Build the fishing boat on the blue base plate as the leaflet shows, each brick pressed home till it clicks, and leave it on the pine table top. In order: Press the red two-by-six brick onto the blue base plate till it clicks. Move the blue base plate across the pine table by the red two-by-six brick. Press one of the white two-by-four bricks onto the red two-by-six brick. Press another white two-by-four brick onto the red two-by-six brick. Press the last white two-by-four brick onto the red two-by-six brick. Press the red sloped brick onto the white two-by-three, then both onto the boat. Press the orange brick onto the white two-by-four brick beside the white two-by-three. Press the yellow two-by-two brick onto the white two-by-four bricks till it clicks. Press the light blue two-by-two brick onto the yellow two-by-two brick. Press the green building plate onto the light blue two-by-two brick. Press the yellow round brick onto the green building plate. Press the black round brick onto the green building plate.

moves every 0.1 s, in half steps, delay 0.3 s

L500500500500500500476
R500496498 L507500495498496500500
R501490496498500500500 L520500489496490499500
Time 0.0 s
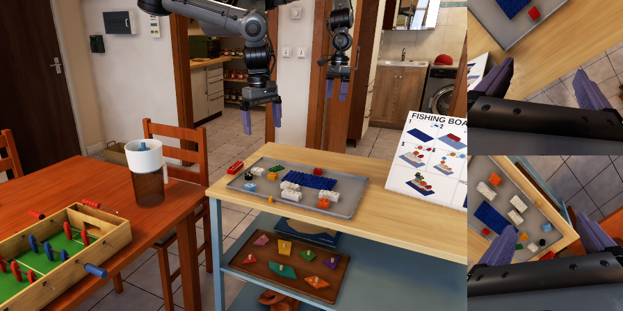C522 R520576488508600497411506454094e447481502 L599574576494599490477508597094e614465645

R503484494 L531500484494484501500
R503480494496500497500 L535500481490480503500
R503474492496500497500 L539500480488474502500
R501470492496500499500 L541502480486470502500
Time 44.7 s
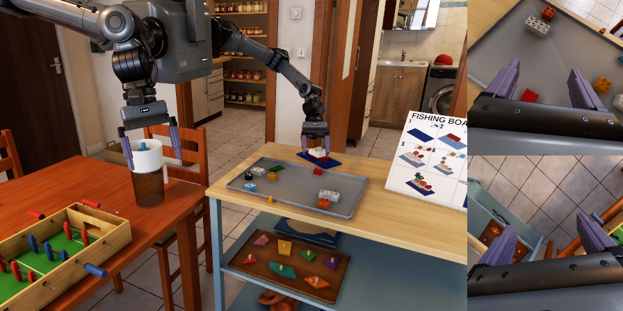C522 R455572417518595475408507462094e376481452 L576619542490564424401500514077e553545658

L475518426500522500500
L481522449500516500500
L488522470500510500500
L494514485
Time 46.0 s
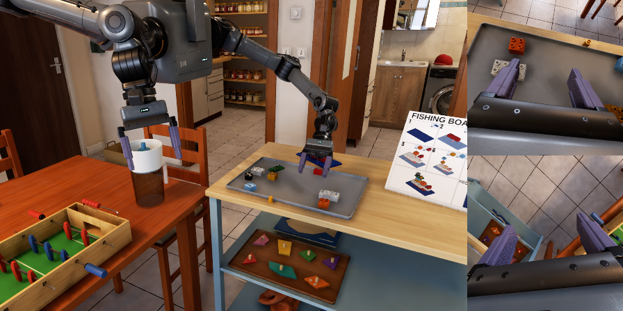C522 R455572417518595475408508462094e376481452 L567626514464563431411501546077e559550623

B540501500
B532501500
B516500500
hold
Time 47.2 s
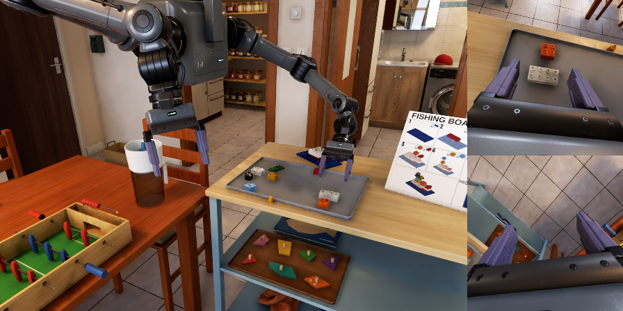C522 R471571409518595475408508462094e391481444 L583626506464563431411500546077e575550615

L495526503
L496520501
L500510500
hold
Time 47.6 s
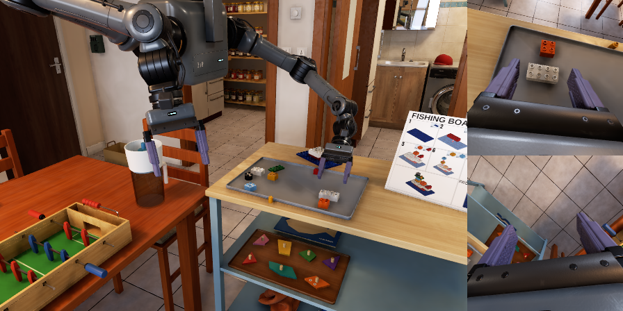C522 R471571409518595475408508462094e391481444 L582629506464563431411500546077e574551614

hold
hold
L497508493
L494516487
L490524482500502502500
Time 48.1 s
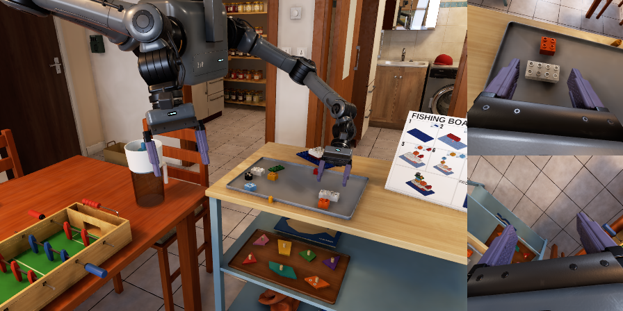C522 R471572409518595475408508462094e391481444 L582631506464563431411500546077e574552614

L490528482
L492526483
L494524487
L497518492
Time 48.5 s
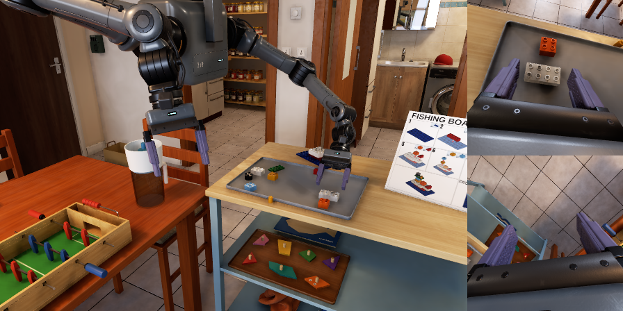C522 R471571409518595475408508462094e391481444 L581635504463563431412500547077e573553610

L499512496
hold
hold
L500500502500500500460
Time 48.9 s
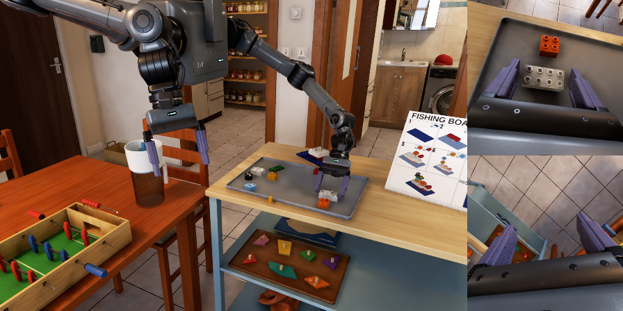C522 R471571409518595475408508462094e391481444 L579640501463563431412500547077e571556605

L500500500500500500460
L500500500500500500460
hold
L500500500500500500460
L500500500500500500490
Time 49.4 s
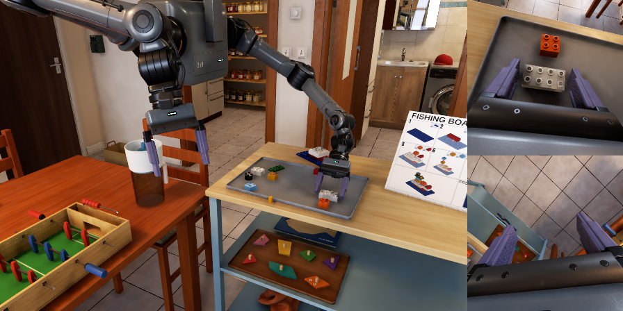C522 R471572409518595475408508462094e391481444 L579640501463563431412500547070e570556604

L500500500500500500490
L500500500500500500490
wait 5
L499482506
L500464516
L502458539502496500500
L501460563500490500500
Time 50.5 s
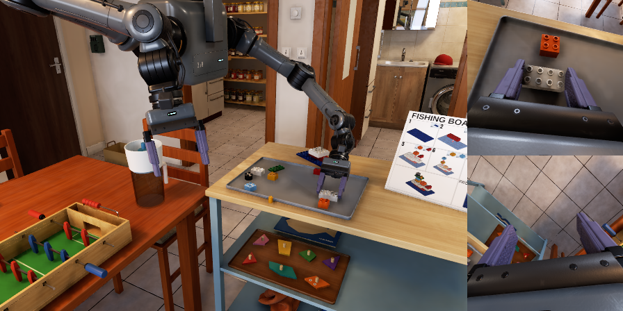C522 R471571409518595475408508462094e391481444 L579640501463563431412500547063e570556604

L500466585500484500500
L499472601500478502500
L503478606498474502500
L502484607498472500500
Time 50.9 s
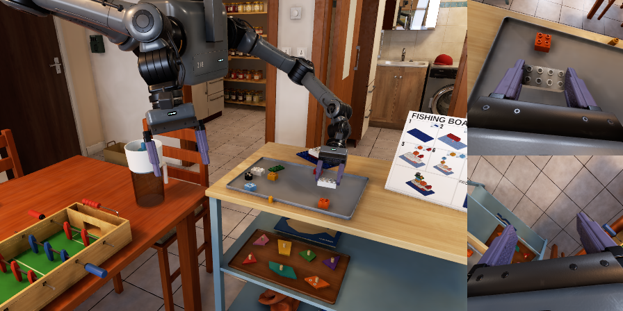C522 R471571408518595475408508462094e391481444 L579631511467563430409500542063e573553618

L502488607500468500500
L505490606500466500500
L504492608498466500500
L504494608498464500500
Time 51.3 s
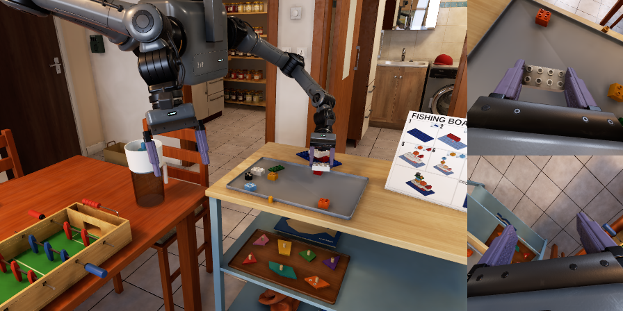C522 R471571409518595476408508462094e391481444 L579627535483563424403500522063e568549647

L504496610500464500500
L506496610500464500500
L506498612500464500500
L504500612500466500500
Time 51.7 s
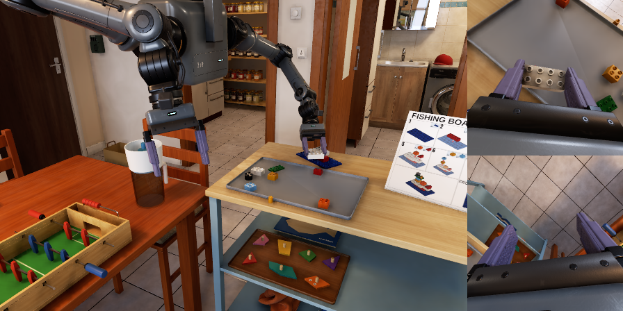C522 R471572409518595476408508462094e391481444 L580625559504563422400500495063e557540670

L504500610498470500500
L506500608498472500500
L504502600500478500500
L504506585500484500500
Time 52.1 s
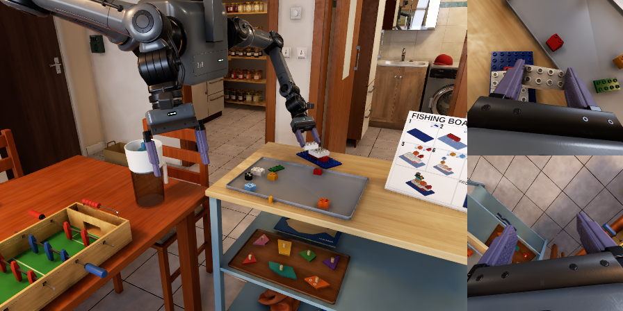C522 R471572409518595476408508462094e391481444 L581624584524563426405500469063e547527683

L505508561500488500500
L504510541500492500500
L505510521
L503508507
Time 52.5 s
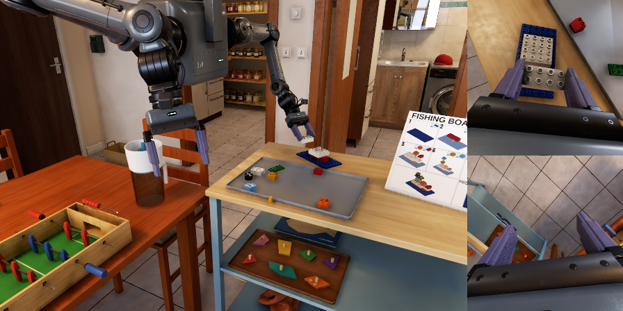C522 R471572409518595475408508462094e391481444 L581625605535563431411500455063e543516688

L502506500
hold
hold
L500500498
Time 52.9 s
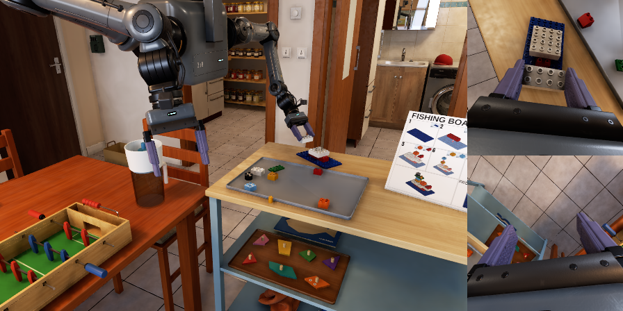C522 R471571409518595475408508462094e391481444 L582627609537563431412500453063e542515688

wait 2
L509502483
L519506464
L524512457
L522520461500498498500
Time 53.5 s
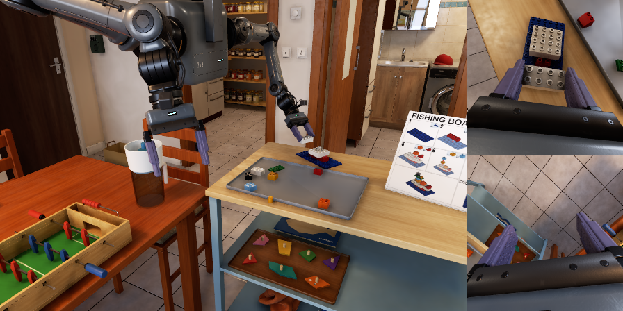C522 R471572409518595475408508462094e391481444 L582627609537563431412500453063e542516688

L514524476
L506522489500500500500
L502514498
L500508500
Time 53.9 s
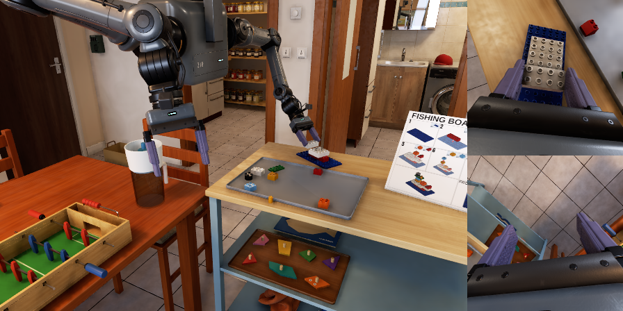C522 R471571409518595475408508462094e391481444 L587630600538562432412500452063e544523686

L500506500
L500504500
L500504502
L500506502
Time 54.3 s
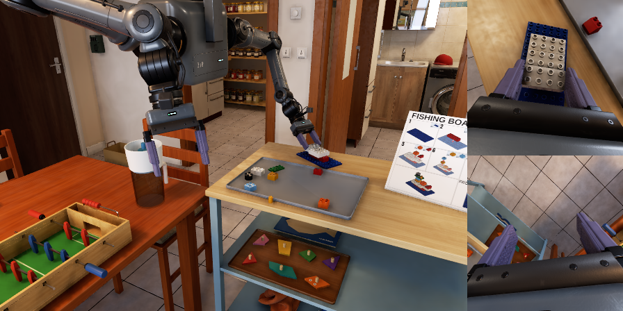C522 R471572409518595475408508462094e391481444 L588633599537563431412500452063e545526685

hold
L500502500
hold
hold
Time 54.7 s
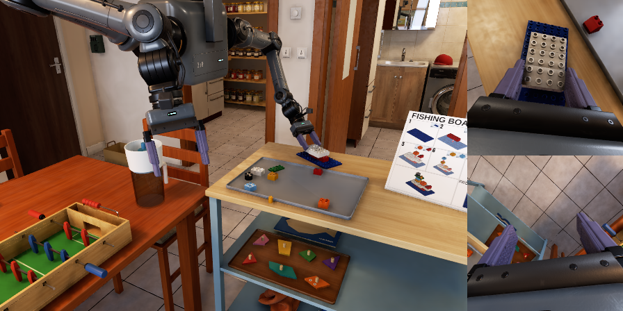C522 R471572409518595475408508462094e391481444 L588634599537562431412500452063e545527685

L498508500
L496514499502500500500
L496516501
L494516501504500503500
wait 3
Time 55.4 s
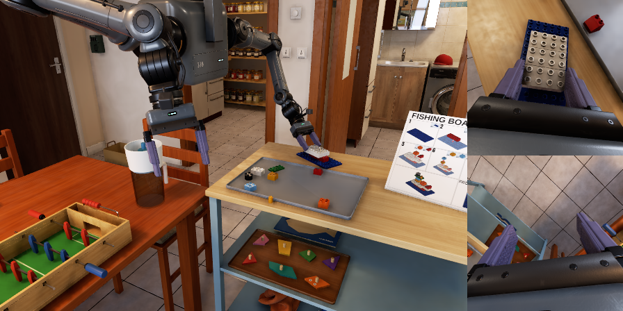C522 R471572409518595475408508462094e391481444 L588635599538562431412500452063e545528685

hold
L498506500502500500500
L500500500500500500500
hold
L500498498500500500519
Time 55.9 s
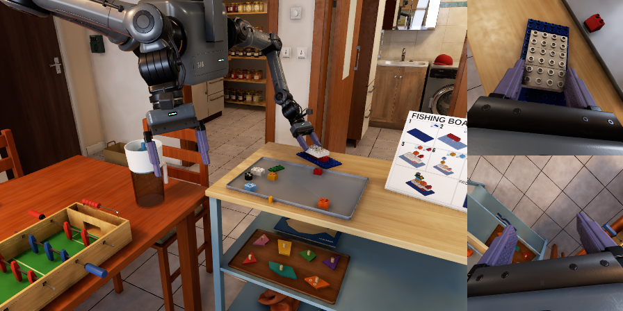C522 R471572409518595475408508462094e391481444 L588635599537562431412500452063e545528685

hold
hold
L502500500
hold
L500500500
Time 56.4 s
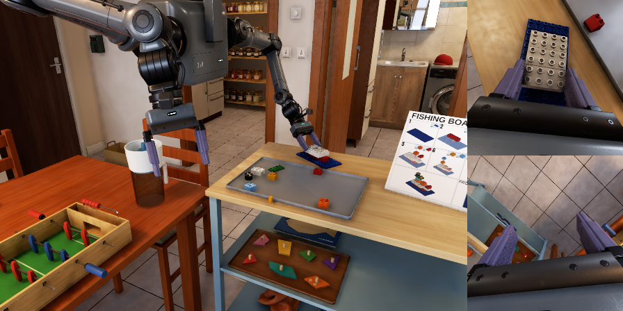C522 R471571409518595475408508462094e391481444 L588635599537563431412500452063e545528685

L498498500
L498484498
L501468494
L503460478502508500500
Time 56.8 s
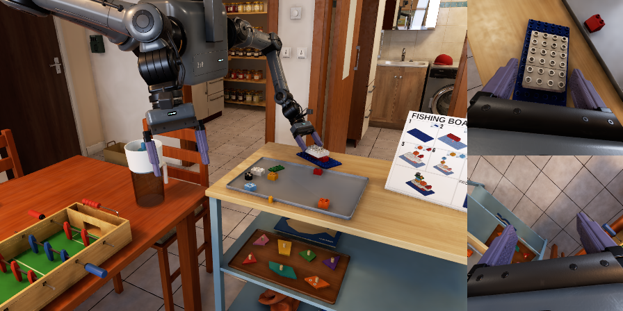C522 R471571409518595475408508462094e391481444 L588635599537562431412500452082e545528685

L500462460502518500463
L499474449504526501500
L498488447506532501500
L499496449504534503500
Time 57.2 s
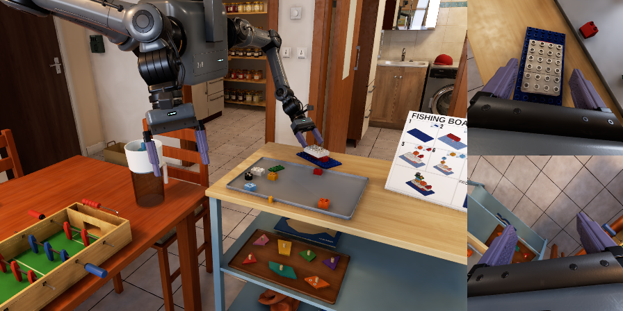C522 R471572409518595475408508462094e391481444 L588629597536563431411500454082e545524686

L499502453504534503500
L498504457506534501500
L498504459506534501500
L498504461506534501500e531524466
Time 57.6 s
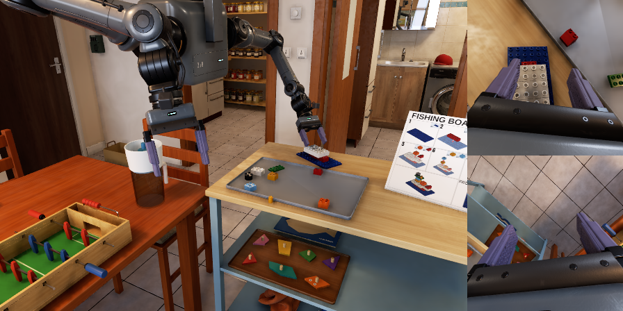C522 R471571409518595475408508462094e391481444 L588626586519565427403500475068e548526683

L498506461506534499500
L498506461506534499500
L496508461506534499500
L498510459506534499500
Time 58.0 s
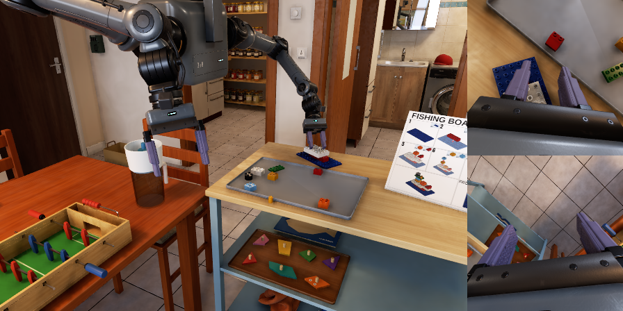C522 R471572409518595475408507462094e391481444 L587627577499568427400500501045e553532677

L498510457506532499500
L498510457504530499500
L496512459504526499500
L495514467504520499500
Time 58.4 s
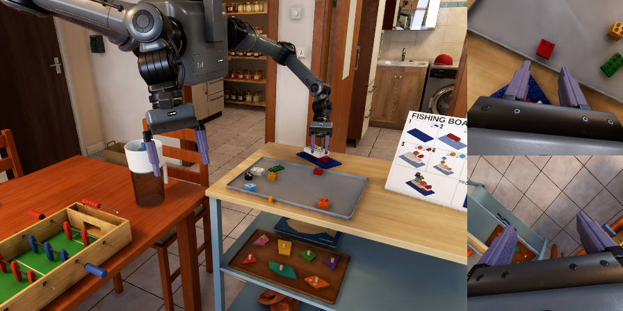C522 R471571409518595475408507462094e391481444 L587628568481571433404501527045e561538667

L496516475502514498500
L496512487
L499506496502502500500
hold
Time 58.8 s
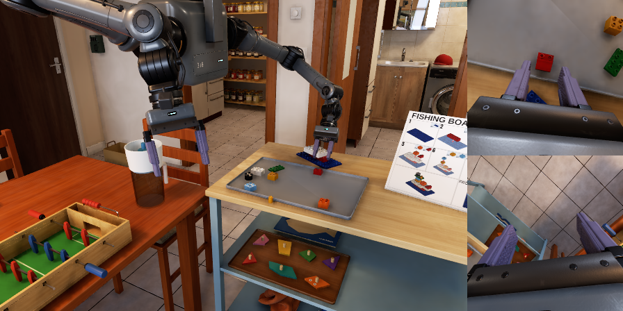C522 R471571409518595475408507462094e391481444 L586631559469574440411500546045e568542654

hold
hold
hold
hold
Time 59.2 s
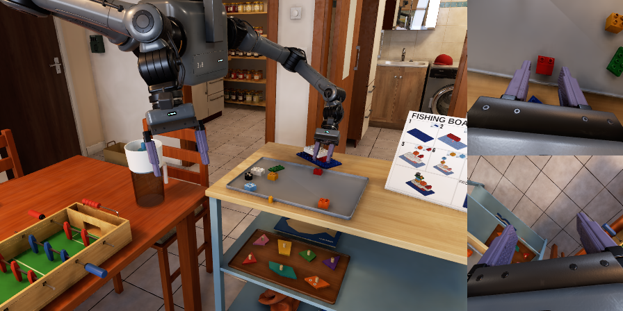C522 R471572409518595475408508462094e391481444 L586633557467574442413500549045e569544651

L495508493
L490516486
L486522484498500500500
L488526482
L490528484
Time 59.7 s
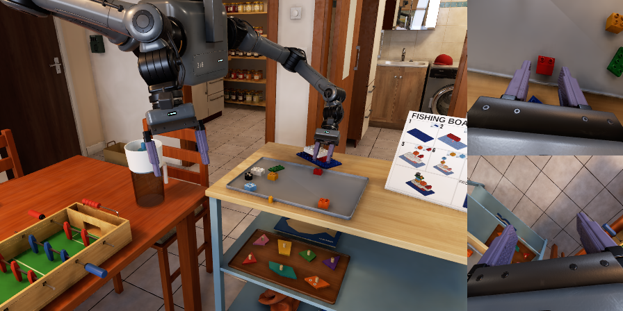C522 R471572409518595475408508462094e391481444 L585633557467574442413500549045e569544650

L492524487
L495518491
L499510496
L500504500
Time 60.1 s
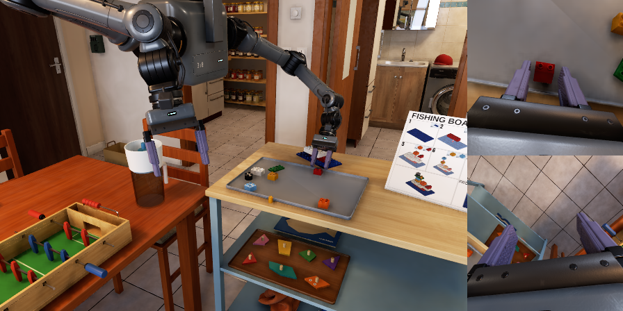C522 R471571409518595475408508462094e391481444 L583639553467574441413500549045e569547647

hold
L500500500500500500460
L500500500500500502460
L500500500500500500460
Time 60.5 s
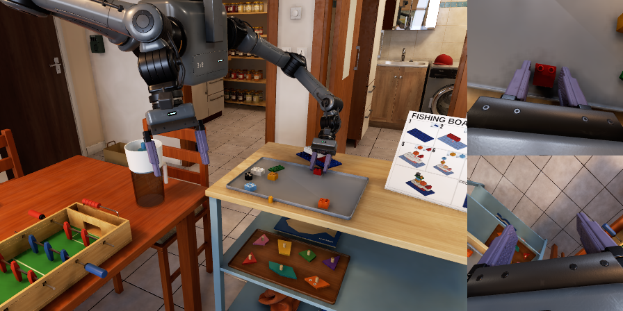C522 R471572409518595475408508462094e391481444 L582641552468574441413501549045e569549646

hold
hold
L500500500500500502469
hold
hold
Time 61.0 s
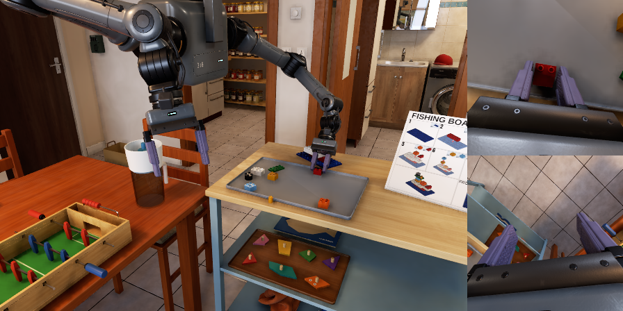C522 R471572409518595475408508462094e391481444 L582642552468574441413501549031e569549646

hold
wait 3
L498488502500498500500
L497478504500494500500
L499478508500484500500
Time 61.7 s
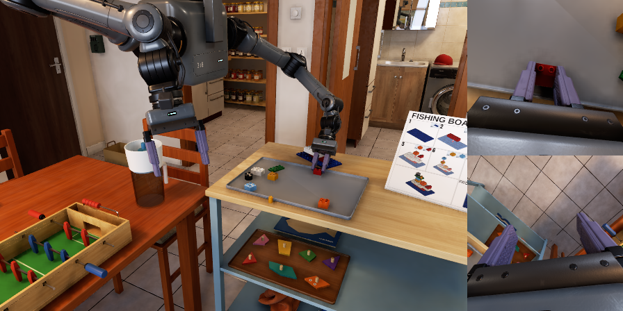C522 R471572409518595475408508462094e391481444 L582641552467574441413500549031e569549646

L497484508500476500500
L495488507500470500500
L499488508498466500500
L501488508498466500500
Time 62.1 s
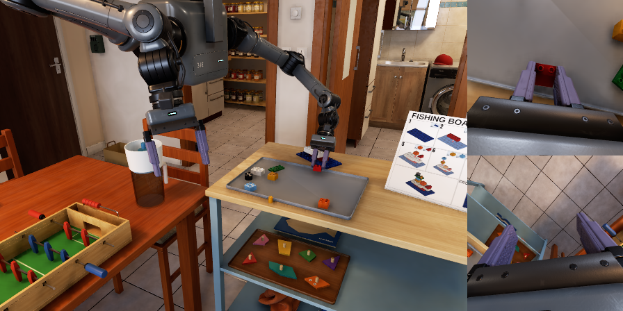C522 R471571409518595475408508462094e391481444 L582638553472574438409500541031e568548650

L499488508500464500500
L499488506500464500500
L499490508500464500500
L501492508498464500500
